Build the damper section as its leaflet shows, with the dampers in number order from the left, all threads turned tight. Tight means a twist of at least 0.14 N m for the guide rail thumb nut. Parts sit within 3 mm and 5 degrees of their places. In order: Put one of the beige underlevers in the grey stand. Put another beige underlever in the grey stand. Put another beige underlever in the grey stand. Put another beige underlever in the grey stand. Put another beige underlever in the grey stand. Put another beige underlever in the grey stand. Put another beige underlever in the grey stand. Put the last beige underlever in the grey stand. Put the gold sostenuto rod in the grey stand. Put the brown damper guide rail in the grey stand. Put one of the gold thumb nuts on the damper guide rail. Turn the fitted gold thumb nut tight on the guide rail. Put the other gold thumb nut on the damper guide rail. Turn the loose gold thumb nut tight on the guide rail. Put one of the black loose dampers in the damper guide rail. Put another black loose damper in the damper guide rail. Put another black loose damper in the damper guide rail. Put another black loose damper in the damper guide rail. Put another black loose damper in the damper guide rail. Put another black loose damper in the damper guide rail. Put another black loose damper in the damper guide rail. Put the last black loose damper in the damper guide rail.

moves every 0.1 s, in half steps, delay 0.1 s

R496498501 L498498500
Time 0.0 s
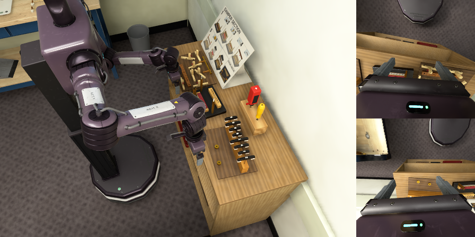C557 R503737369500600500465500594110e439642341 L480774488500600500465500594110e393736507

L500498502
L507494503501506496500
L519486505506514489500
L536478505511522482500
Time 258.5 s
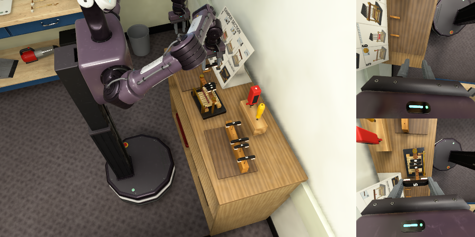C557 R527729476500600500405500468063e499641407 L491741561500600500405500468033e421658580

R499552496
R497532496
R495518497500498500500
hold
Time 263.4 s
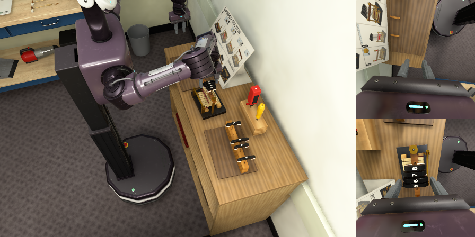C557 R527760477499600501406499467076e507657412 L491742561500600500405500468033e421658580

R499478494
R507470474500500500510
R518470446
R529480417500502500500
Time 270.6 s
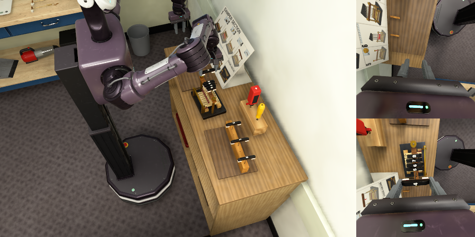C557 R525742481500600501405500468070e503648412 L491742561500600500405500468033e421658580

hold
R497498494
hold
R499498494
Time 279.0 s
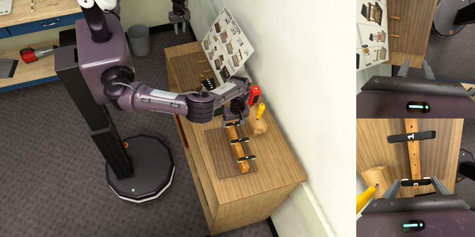C557 R555776424500600500402500481076e507672377 L491741560500600500405500468033e421658580

R498500498500500500490
R500500498500500500490
R498496498500500500490
R498482498
R498464498
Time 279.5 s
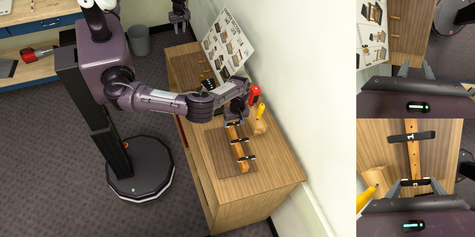C557 R555775424501600500402501481076e507672377 L491742561500600500405500468033e421658580

R498442498
R498424498
R498414498e493458503
R496404499e491454506
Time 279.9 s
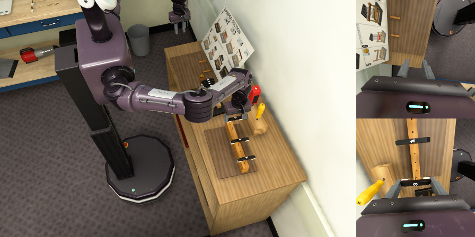C557 R555762424501600500402501481076e505667374 L491741560500600500405500468033e421658580

R496388503e487448507
R494378509e483434517
R480386532e482428534
R464406560498498500500e485434550
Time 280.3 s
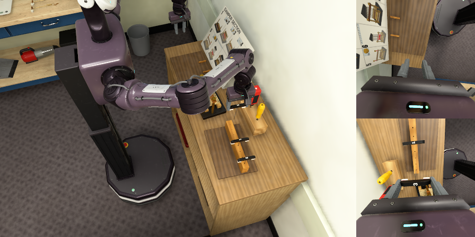C557 R554737426501600501402501481076e501654374 L491741560500600500405500468033e421658580

R452440591498494500500e492446565
R444472610500492502500e500462573
R439488617500490502500
R437492618500490500500
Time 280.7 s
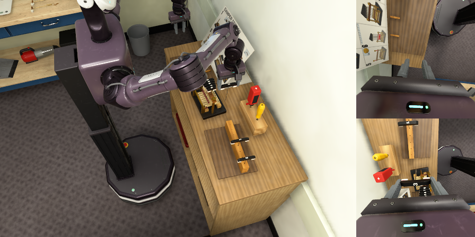C557 R543726447500600499403500476076e498641386 L491741561500600500405500468033e421658580

R436494616500490500500e498486588
R438494614502490500500e489480594
R444496602502494500500e492494585
R453508584500496500505e497510572
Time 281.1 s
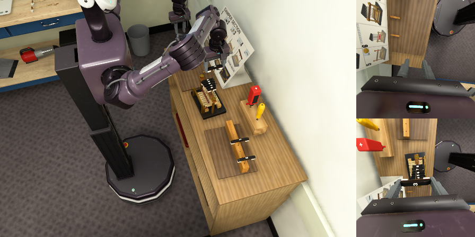C557 R530725473500600499405500469076e498638404 L491741561500600500405500468033e421658580

R469540553e508526551
R486566523e517536527
R496568503
R499554496
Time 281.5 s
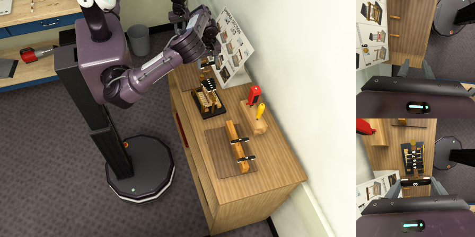C557 R524735484500600498405500468076e499642416 L491742561500600500405500468033e421658580

R497534494
R495516497
R498506498
hold
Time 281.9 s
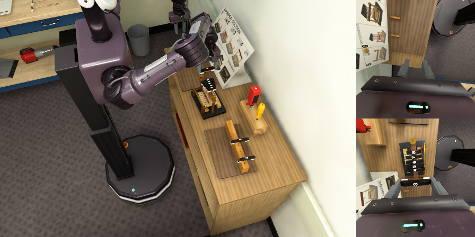C557 R524742484500600499405500468076e501646416 L491741561500600500405500468033e421658580

hold
hold
hold
hold
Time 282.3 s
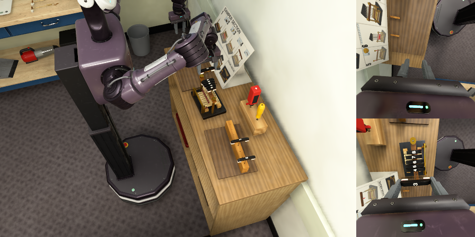C557 R525742484500600499405500468076e502647416 L491742561500600500405500468033e421658580

R497498494
hold
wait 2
R497500496
R498504498502498498500
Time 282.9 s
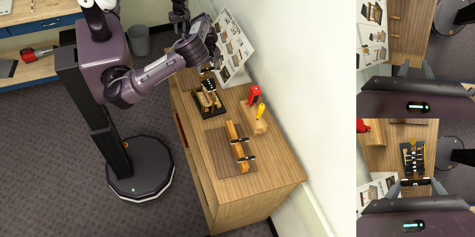C557 R524742483500600499405500468076e502647416 L491741561500600500405500468033e421658580

R498508498
R497510496
R497510496
R498510498
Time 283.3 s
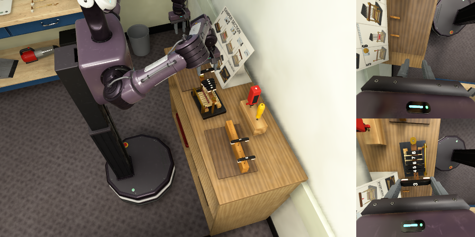C557 R524744483502600499405501467076e502647416 L491741561500600500405500468033e421658580

R497512496
R495510497
R495510497
R495510497
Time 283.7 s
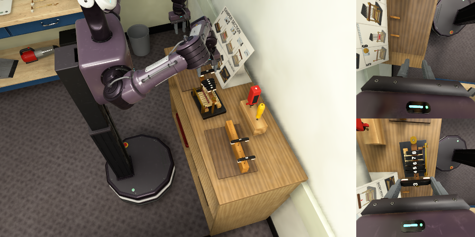C557 R524746484502600499405501467076e503649416 L491742561500600500405500468033e421658580

R497510496
R497510496
R497510496
R497510496
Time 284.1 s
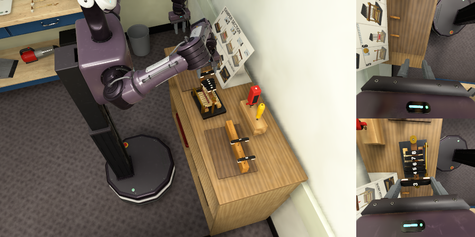C557 R524749484502600500406502467076e503650416 L491741561500600500405500468033e421658580

R497510496
R495510497
R495510497
R495510497
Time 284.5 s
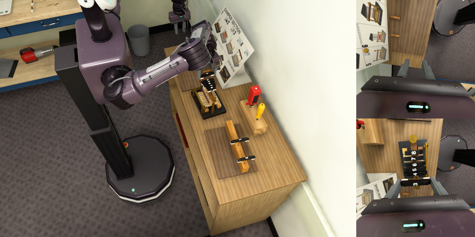C557 R524751484502600499406502467076e504652417 L491742561500600500405500468033e421658580

R497510496
R497510496
R497510496
R497510496
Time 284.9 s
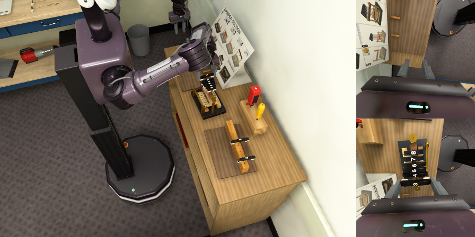C557 R524754484502600500406502467076e504653417 L491741561500600500405500468033e421658580

R497512496
R497510494
R497510494e500504508
R497510494
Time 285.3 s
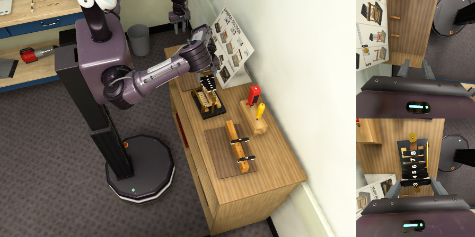C557 R524757483502600500406502467076e505654418 L491742561500600500405500468033e421658580

R497508496
R497510496
R497510496
R497508496
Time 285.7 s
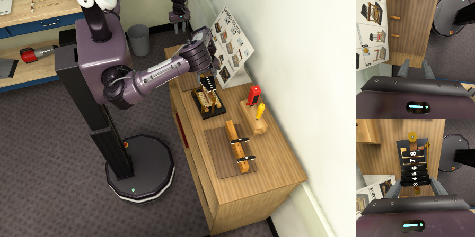C557 R524759483502600499406501467076e505655418 L491742561500600500405500468033e421658580

R497506496
hold
hold
R500498498500500500500
hold
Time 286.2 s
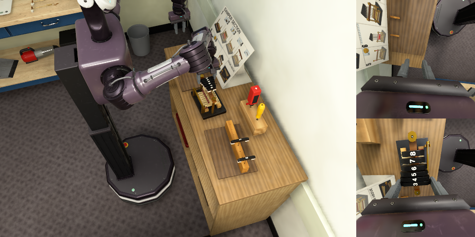C557 R524760483502600499405501467076e505656418 L491741561500600500405500468033e421658580

hold
R497498496
R497498496500500500512
hold
hold
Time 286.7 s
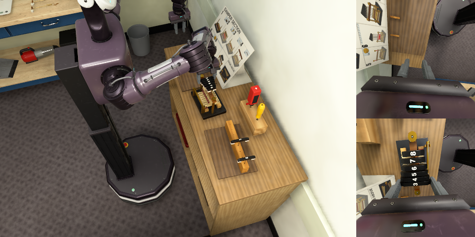C557 R525759484501600499405501467076e505656419 L491741561500600500405500468033e421658580

hold
hold
hold
R497500496502500500510
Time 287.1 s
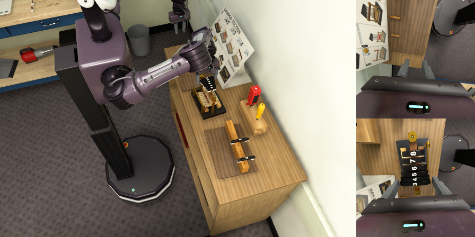C557 R525759484501600499405501467088e505656419 L491741561500600500405500468033e421658580

R499500486
R505502473500500500500
R518502446
R527502418500502502500
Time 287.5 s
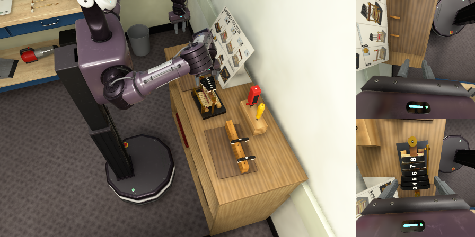C557 R526760480502600500406501467098e506656416 L491742561500600500405500468033e421658580

R535500396500504502500e504492426
R539500385500504500500e504502412
R540500380500504500500e502516404
R540502378500506500500e496526403
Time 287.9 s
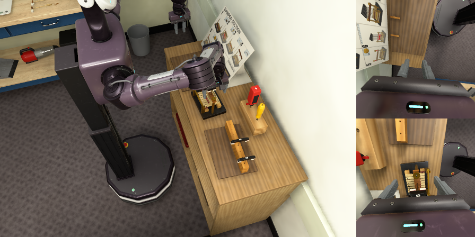C557 R535760453501600500405501470098e507656392 L491741560500600500405500468033e421658580

R540502378500506500500e491532408
R540502380500506500500e484528415
R542502378500506500500
R542500378500506500500e478520435
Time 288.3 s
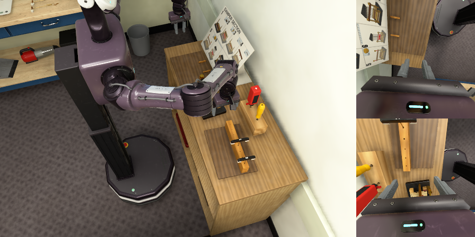C557 R545761427501600500403501475098e503661372 L491742561500600500405500468033e421658580

R542500380e479524445
R540502380498504500500e482518459
R540502380498506500500e484512468
R543500382500506500500
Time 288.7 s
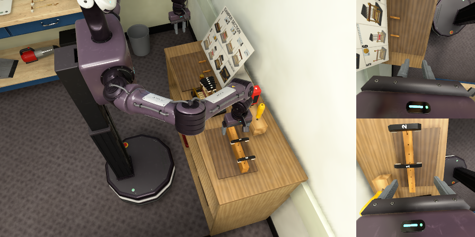C557 R554762403500600500403500478098e499665362 L491741560500600500405500468033e421658580

R538506389500504500500
R534512400
R523520426500502498500
R511528461e506528501
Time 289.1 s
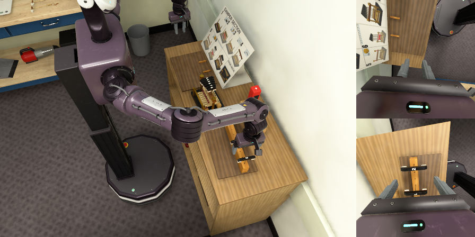C557 R563765378500600501402500480098e496668357 L491741560500600500405500468033e421658580

R503526485e509532504
R499516496
R498506500
hold
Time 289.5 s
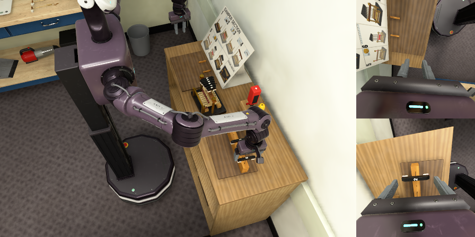C557 R564769376500600501402500480098e496672356 L491741560500600500405500468033e421658580

hold
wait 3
R497498505
hold
hold
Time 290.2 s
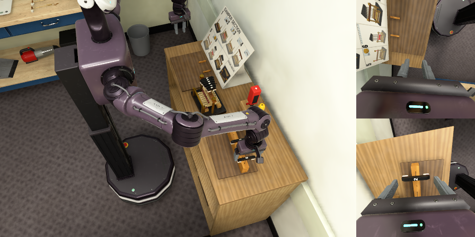C557 R564769377500600500402500481098e496672356 L491741560500600500405500468033e421658580

R498500500
R498510498
R498518498
R498524498
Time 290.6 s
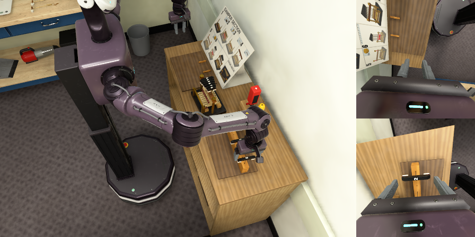C557 R564770377500600501402500481098e497673357 L491741560500600500405500468033e421658580

R500524498
R500518498
R498508500500500500460
R496502501500500500460
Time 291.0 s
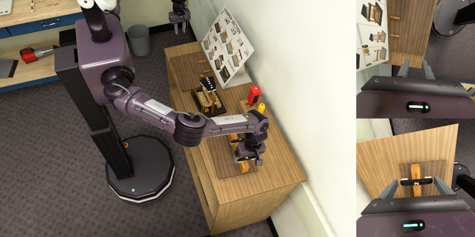C557 R564776377500600500402500480098e498675358 L491741560500600500405500468033e421658580

R496500501500500500460
hold
R498498498500500500460
R498498498500500500490
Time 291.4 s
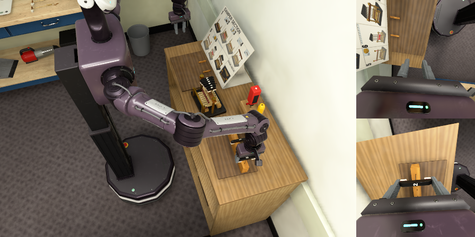C557 R564776377500600500402500480082e498675358 L491741560500600500405500468033e421658580

R498494500500500500490
R498482500500500500490
R498466498
R496446499
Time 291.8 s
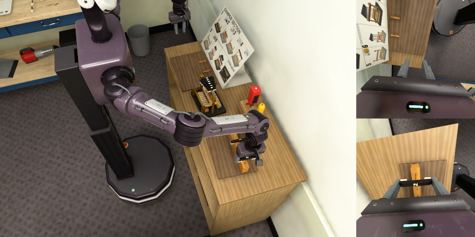C557 R564774377500600501402500480081e498675358 L491741560500600500405500468033e421658580

R496428501
R496418501
R496412503498500500500
R493398516
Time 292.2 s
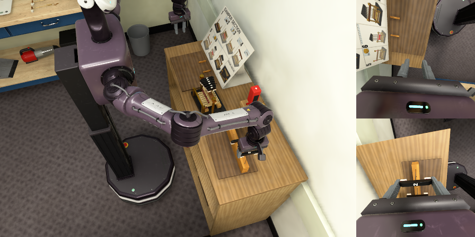C557 R564760376500600501402500480081e495669356 L491741560500600500405500468033e421658580

R486388533e497448515
R473406564e496436523
R461434595500498500500e500438531
R456462614500496500500e507458535
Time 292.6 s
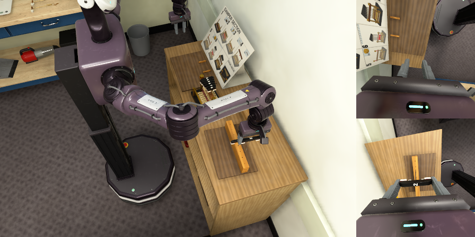C557 R561738384500600500402500480081e493658357 L491741560500600500405500468033e421658580

R454478621500496502500e514468542
R454484621500494502500e518468550
R454484621500494500500e519470556
R452484623502496500500e516466564
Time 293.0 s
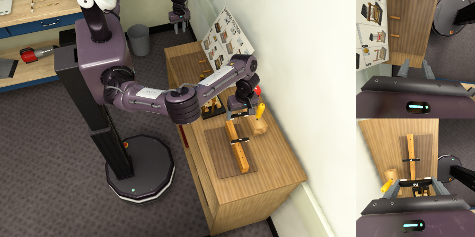C557 R550732414500600499403500476081e495648368 L491741561500600500405500468033e421658580

R452482621502496500500e517470570
R452482621500494500500e520482576
R452484621500494500500e514478585
R454486621502494502500e507472592
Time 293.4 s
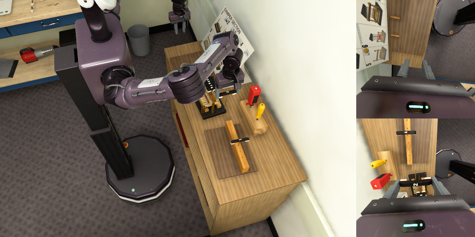C557 R541728438501600499404500474081e498643379 L491741560500600500405500468033e421658580

R455482618502494502500e505482593
R453482619500494500500e504492597
R453486617500496500505e501498600
R457494608502498500500e497506594
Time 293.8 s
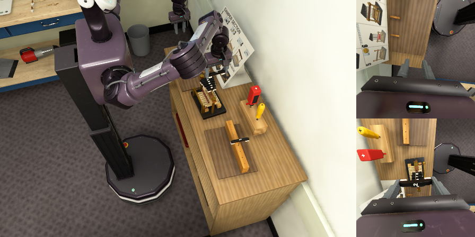C557 R531725465500600499405500469081e498638399 L491742561500600500405500468033e421658580

R463510595502498500500e498516584
R475544560e507530560
R487570529e517540535
R497570505e519538517
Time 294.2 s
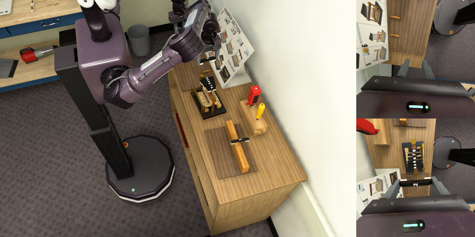C557 R524729486500600499405500468082e498641417 L491742561500600500405500468033e421658580

R499552496
R497532496
R495516497
hold
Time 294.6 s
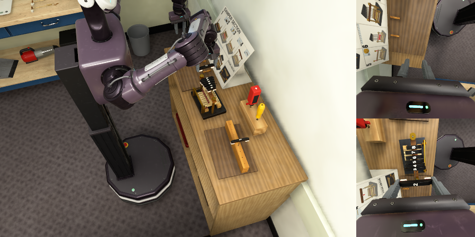C557 R523741487500600499405500468082e502648419 L491741560500600500405500468033e421658580

R497500496
hold
hold
hold
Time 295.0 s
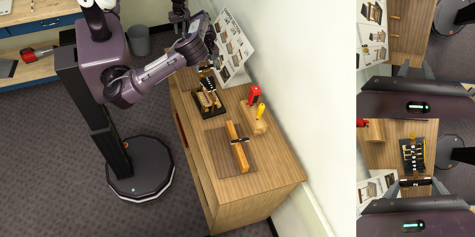C557 R523742487500600499405500468082e502648419 L491742561500600500405500468033e421658580

hold
R499498496
R499498494
hold
hold
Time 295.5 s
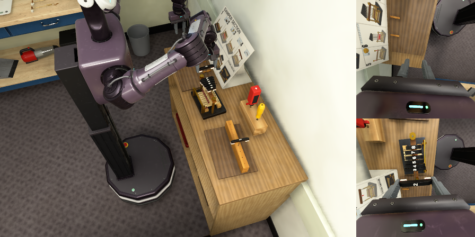C557 R523742487500600499405500468082e502648418 L491742561500600500405500468033e421658580

hold
R497502496
R495506497
R496508499
R498508498
